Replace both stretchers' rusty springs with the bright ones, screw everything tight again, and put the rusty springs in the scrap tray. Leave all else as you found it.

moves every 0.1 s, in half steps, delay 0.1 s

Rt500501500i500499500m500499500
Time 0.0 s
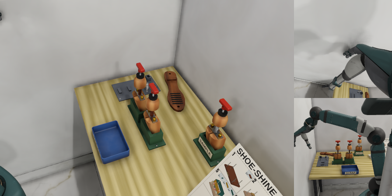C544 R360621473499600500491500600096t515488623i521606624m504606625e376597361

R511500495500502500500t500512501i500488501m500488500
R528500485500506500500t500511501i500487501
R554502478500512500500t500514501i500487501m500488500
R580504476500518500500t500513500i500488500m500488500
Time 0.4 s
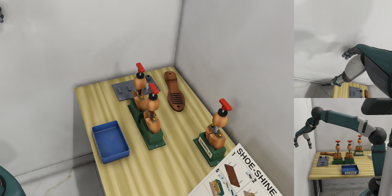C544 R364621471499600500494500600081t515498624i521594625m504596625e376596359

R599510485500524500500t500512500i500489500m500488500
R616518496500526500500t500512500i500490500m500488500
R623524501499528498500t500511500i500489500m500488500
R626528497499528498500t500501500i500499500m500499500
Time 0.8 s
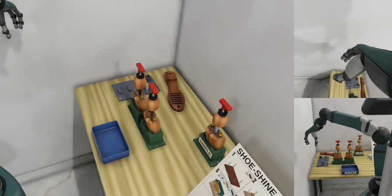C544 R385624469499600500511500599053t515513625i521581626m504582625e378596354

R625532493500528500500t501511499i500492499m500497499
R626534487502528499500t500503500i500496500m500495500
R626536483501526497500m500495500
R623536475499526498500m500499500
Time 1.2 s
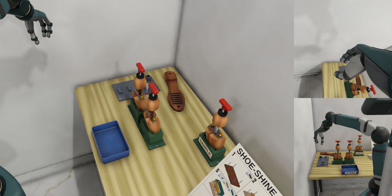C544 R411631468499600501532500595039t516520624i521573625m504576625e379596355

R621540467499526498500t501514497i500491498m500497499
R620540463499526498500t500501500i500500499m500499500
R616540456500526500500i500502500
R615542450500526500500
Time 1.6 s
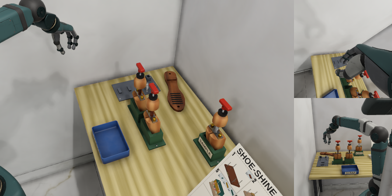C544 R435639461499600500549501587031t516526624i521569625m504573625e382596357

R610546443501526497500
R606546439501526497500
R602548434499526498500
R601550428499526498500
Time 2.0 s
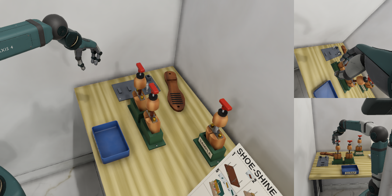C544 R457649450499600501565500576037t515521624i521573625m504574625e384596357

R594550425499524498500
R588550419499524498500
R583554413499524498500
R578556409499524498500
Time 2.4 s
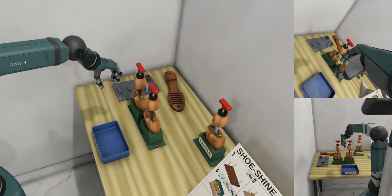C544 R475660434499600500578500563037t515521624i521573625m504574625e388597357

R571556406500524500500
R565556403500524500500
R558560400499524498500
R551562397499524498500
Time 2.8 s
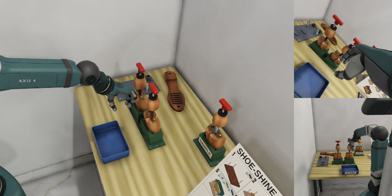C544 R489672416500600501588500548037t515521624i521573625m504574625e391597356

R544566397499522498500
R536568395497522499500
R525568400498522501500
R517568409500520500500
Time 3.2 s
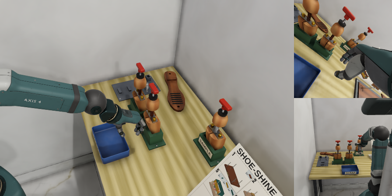C544 R498685395500600500594500533037t515521624i521573625m504574625e395598355

R508558429499514498500
R503542448499508498500
R502526468498504501500
R500510486498502501500
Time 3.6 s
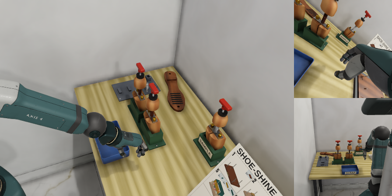C544 R499696382500600500597500524037t515521624i521573625m504574625e398598353

hold
hold
hold
R502498499
R500490500e500490500
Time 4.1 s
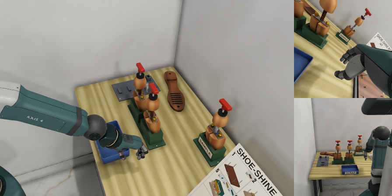C544 R499697381500600500597500523037t515521624i521573625m504574625e399598353

R500482500e500480500
R500472500e500470500
R500466500e500464500
R500456500e497458499
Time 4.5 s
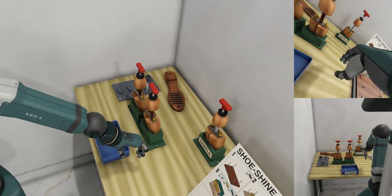C544 R499693381500600500597500523037t515521624i521573625m504574625e399595353

R500448500e494456499
R500450500e494456499
R500454500e497458499
R500458500e500458500
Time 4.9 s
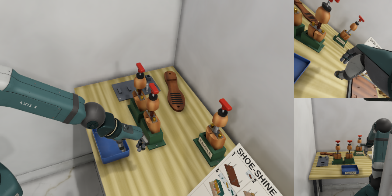C544 R499683381500600500597500523037t515521624i521573625m504574625e398586353

R500458500e500458500
R500462500e501458502
R500460500e500458500
R500460500e500458500
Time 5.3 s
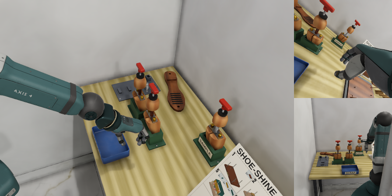C544 R499674381500600500597500523037t515521624i521573625m504574625e398577353

R500458500e500458500
R500456500e500458500
R500458500e500458500
R500458500e500458500
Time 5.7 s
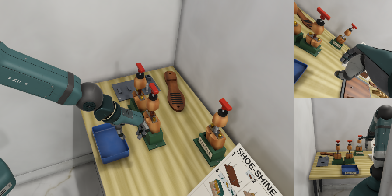C544 R499664381500600500597500523037t515521624i521573625m504574625e398568353

R500460500e500458500
R501458502e500458500
R500458500e500458500
R500458500e500458500
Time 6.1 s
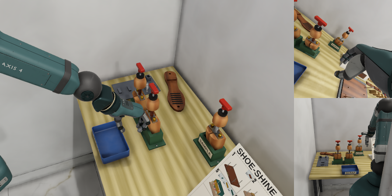C544 R499655381500600500597500523037t515521624i521573625m504574625e398559353

R500460500e500458500
R500460500e500458500
R500460500e500458500
R500458500e500458500
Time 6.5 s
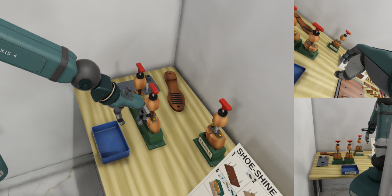C544 R499647381500600500597500523037t515521624i521573625m504574625e398549353

R500458500e500458500
R500458500e500458500
R500462500e503458501
R500470500e506458501
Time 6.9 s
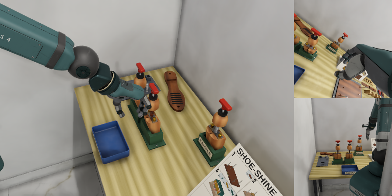C544 R499638381500600500597500523037t515521624i521573625m504574625e398540353

R500480500e506470501
R500488500e501484502
hold
hold
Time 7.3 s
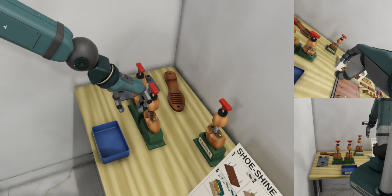C544 R499633381500600500597500523037t515521624i521573625m504574625e399534353

hold
hold
B503500501
B514500503
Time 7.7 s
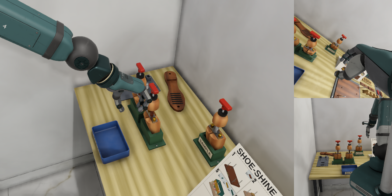C544 R499633381500600500597500523037t515521624i521573625m504574625e399534353

B529500505
B543500508
B552500510
B555501511
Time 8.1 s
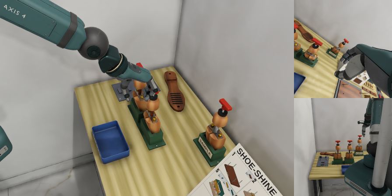C544 R505633395500600500597500525037t515521624i521573625m504574625e404534363

B552501510
B543500507
B530500504
B513500503
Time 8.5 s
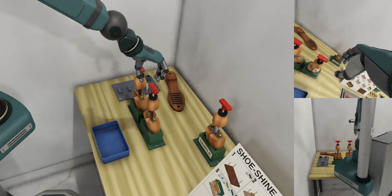C544 R514633417500600499596500527037t515521624i521573625m504574625e413534383

hold
hold
hold
hold
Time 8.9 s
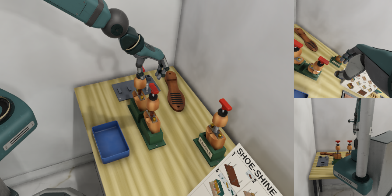C544 R514632418500600500596500528037t515521624i521573625m504574625e415534386

hold
hold
hold
hold
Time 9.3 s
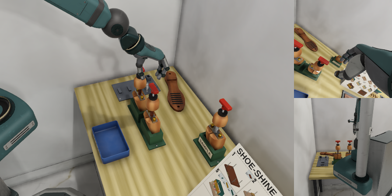C544 R514633419500600500596500528037t515521624i521573625m504574625e415534386

R505518511510510501500t500495500i500505500m500504500
R509536525520522502500
R514562541534536502500
R517578550542544502500
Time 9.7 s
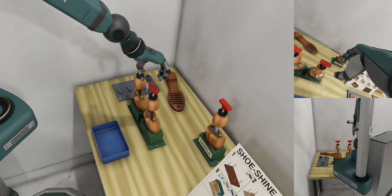C544 R515638423499600510599499517045t515517624i521577625m504577625e418535388

R515580543537538503500
R510574531527526502500
R503560517514514500500
R500544504
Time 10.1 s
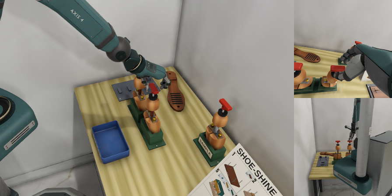C544 R518654432502594533600500492046t515516624i521578625m504578625e430540393

R500522500
hold
R500500500500500500500
hold
Rt500507500i500494500m500494500
Rt500513500i500488500m500488500
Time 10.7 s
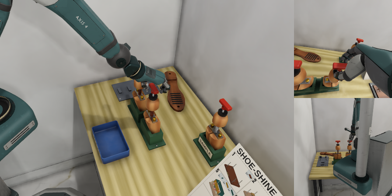C544 R518658432503594534600500491046t515516624i521578625m504578625e434543395

Rt500513500i500488500m500488500
Rt500511500i500488500m500489500
Rt501509497i500495498m500497498
Rt502523491i499488495m500493496
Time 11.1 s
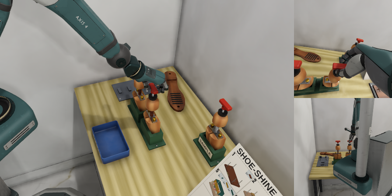C544 R518658432503594534600500491024t515527625i521565626m504567626e434543395

Rt504534484i499482492m500488494
R501500502490490499500t504532485i499482492m501486494
R499498503481476500500t505532486i499480492m501483494
R500498504476470499500i499479492m501482494
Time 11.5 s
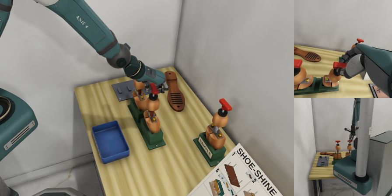C544 R518659432502595531600500495017t515533623i521561624m504568625e434543395

R500500504474468500500t504532485m500484494
R500500504473466498500
R499502503474464495500t502532486i501481492m500488495
R499502503475464494500t501530487i501482493m501490496
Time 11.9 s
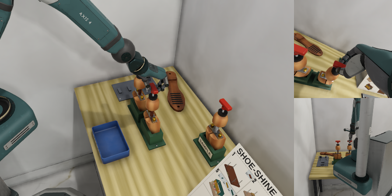C544 R518659433498599513598500519015t517532623i519560624m504564625e435543396

R499502503476464492500t499528488i501483493m501492496
R498504501478464490500t497526489i500484494m501493497
R497504502476464489500t496524490i500485494m500494497
R497504502478464488500t495523491i500485495m500495498
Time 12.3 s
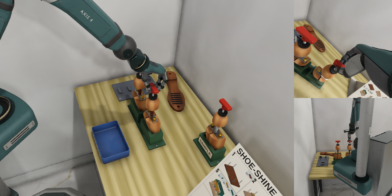C544 R518659433503600495590499544014t520532623i520561624m504562624e434543396

R495506503477466486500t494522491
R495506503479466485500t493522491i500484494
R495506503479466482500
R494508501478466480500t491520492i500482493
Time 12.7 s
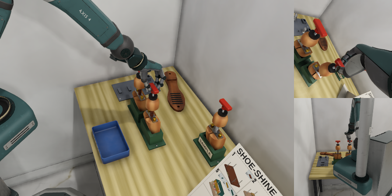C544 R518658433517597482576499565013t521534623i520563625m504561624e434543397

R492508503479466478500t491521491i501480492
R492508503480468475500t490521491i501478491
R492508503480468475500t490522491m501496498
R492510503480470472500
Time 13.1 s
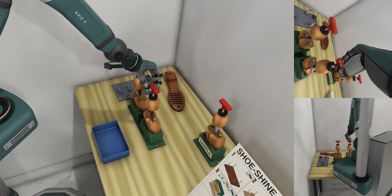C544 R517658433538589475558498581013t521535622i520564625m504561624e433542398

R493510500482472471500t490523490m501495497
R493510500484476470500
R496508500486480473500
R499506498492488484500t497524490i500483493
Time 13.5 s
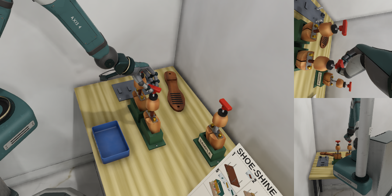C544 R517659433561575474540499591014t514533623i520561624m505563624e433543399

hold
hold
Rt499519493i500488496m500495498
Rt500507498i500496499m500498499
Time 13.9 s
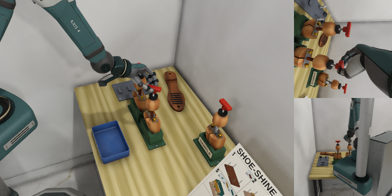C544 R517659433567570475536500593014t512532623i520560623m505562624e434544400

Rt500499500i500501500m500501500
Rt500497500i500503500m500503500
Rt500496500i500505500m500505500
R502500499500500500500t502486500i500515501m500514501
Ri500514502m500511501
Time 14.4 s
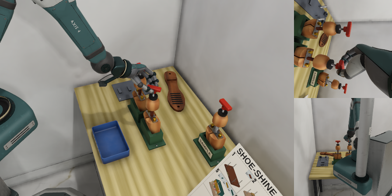C544 R517660433567570474536500593021t512529623i521564623m505565624e434544399

Rt502492501i500508502m499507501
hold
hold
Rt501500500
hold
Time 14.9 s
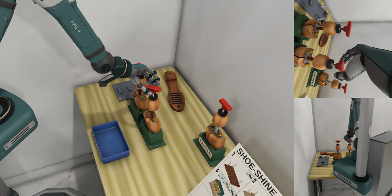C544 R517659433567570474536500593043t515518624i521576626m504576625e434544399

R500498500
R499482498
R499464498503504505500i501501500
R497462499515518521500
R497472499528534537500
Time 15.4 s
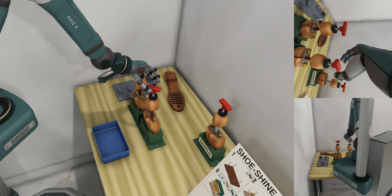C544 R517655433564572474538499592044t515517624i521576626m504576625e431542398

R497484499538552554500
R497490499543568565500
R497494499542580568500
R498494501539586566500
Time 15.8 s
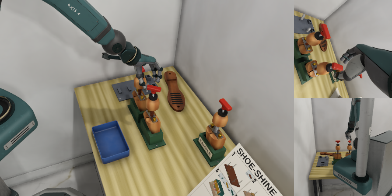C544 R514652433518597481574499568044t515517624i522576626m504576625e427539395

R504486502532592563500
R506480501524594561500
R507476500515598559500
R510476501509600556500
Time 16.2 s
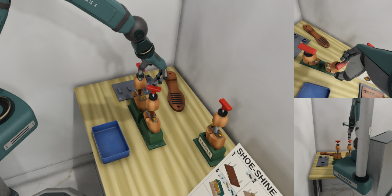C544 R513649434468594509595531509044t515517624i522577626m504576625e433542396

R512482500502594548500
R509490499497582540500
R506510499494554525500
R503526501496528512500
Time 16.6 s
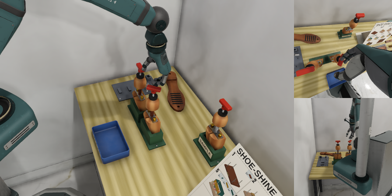C544 R514645436454581536567558455044t515517624i522577626m504576625e441548398

R500522500499510506500
hold
hold
R500500500
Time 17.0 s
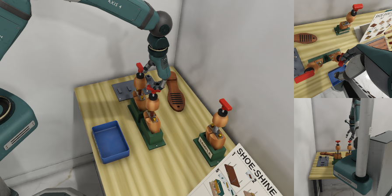C544 R515649436453580538561560449044t515517624i522577626m504576625e444550399

R500502500
R500510500
R500516500
R500518500500494500500
R500518500500482500500
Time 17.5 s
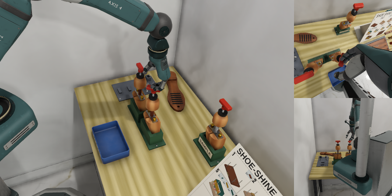C544 R515650436453580538562560449043t515517624i521575626m504576625e445551400

R497516499500456500500i500503500m500503501
R494512499500430500500i500506500m500505501
R493510497498406501500i500508501m500507502
R491510494498390501500i500509501m501509502
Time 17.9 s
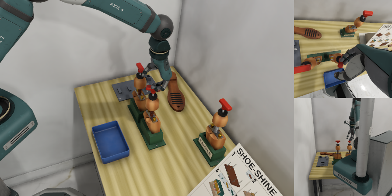C544 R514651434445580523575560470039t515517624i521571624m504571624e446552400

R495510492498386501500m501509502
R496512490499382503500i499510501m501510502
R499512491498382504500i499510501m501510503
R502512492498382504500i499511502m501511503
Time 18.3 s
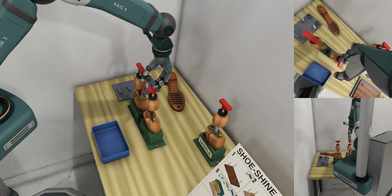C544 R514651431447581475573559534040t515517624i521572624m504572624e448554402

R502512492499382503500i500511502m500511503
R505514492498382501500i500512502m500512503
R507514493499382503500i500512501
R508514495498382504500i500513501m500512502
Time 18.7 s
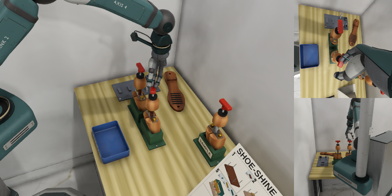C544 R516651428485581443523559577041t515517624i521573625m504574625e447554403

R509516499498382504500m500512502
R509516499498382501500i500513501
R510516501498382501500m500513502
R509516504497382502500i500514500
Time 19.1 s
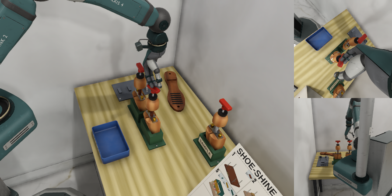C544 R520651428534580450457560567042t515517624i521574625m504574625e445553404

R509516506498384501500m500513502
R507516507498388501500i501514500
R506516506498402501500i501514501m500514502
R503516505498422501500
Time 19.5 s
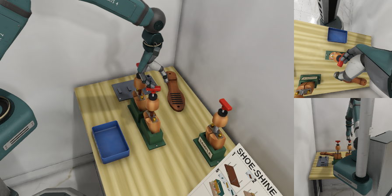C544 R522650431560579492421561511043t515517624i521576625m504575625e443550403

R508504505500454500500
R509492504500486500500
R506490499500522500500
R497492495500554500500i500506500m499504500
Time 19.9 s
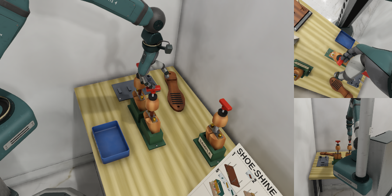C544 R523649433558580513422560482050t515517624i521582626m504583627e442550402

R491494494500584500500i500501500m499500500
R493496493501604497500i500495500m500493499
R495498492501612497500i500490499m500490498
R493500493500614500500i500490499
